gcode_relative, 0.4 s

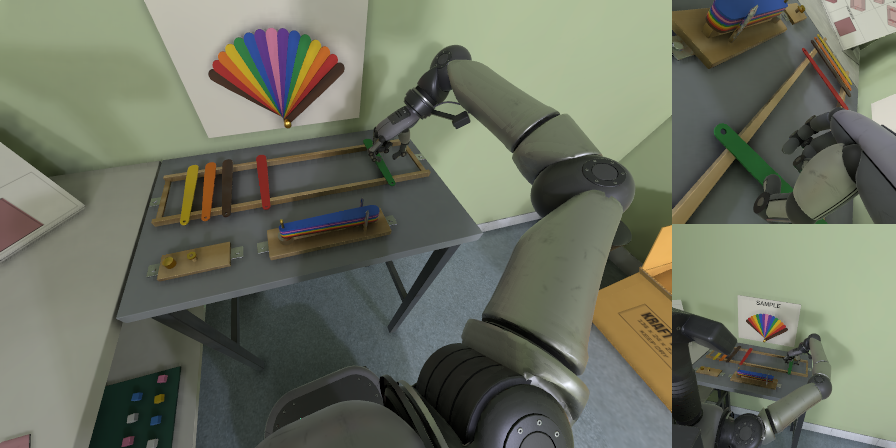R 509 -292 39, 0 0 -100, 11 99 0, 15, tips 14 20 91, 14 59 92, 6 36 62, -8 34 56. Base. Camera 121 -28 388, 58 -21 -79, -34 -94 0

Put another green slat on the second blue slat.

G91 G1 X0.0 Y0.8 Z-4.1 A0.3 B0.0 C0.3 S15.2
